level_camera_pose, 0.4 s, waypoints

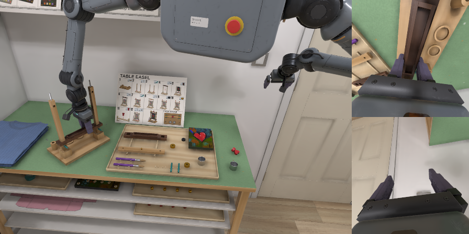R 536 459 1099, 14 76 64, -99 9 11, 94. L -416 688 969, 6 100 8, -80 0 60, 35. Base. Camera 1593, 3 52 85, 100 -5 0
R634615525514576564401509511094 L396672492506600508420500560035 B500500500

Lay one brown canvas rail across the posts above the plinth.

L396675492506600508420500560050
